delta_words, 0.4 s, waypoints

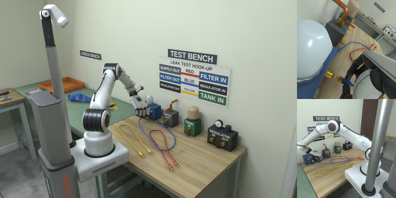R -72 837 1706, 0 100 0, 62 0 -79, 0, tips 23 51 153, 27 81 155, 9 64 89, -14 61 80, -31 59 72. Base. Camera 874, -1 37 93, 100 3 0

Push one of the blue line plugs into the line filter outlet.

R right 5 away 4 close 1t504514494i502486493m500499501r500500500l501500500 B500500500
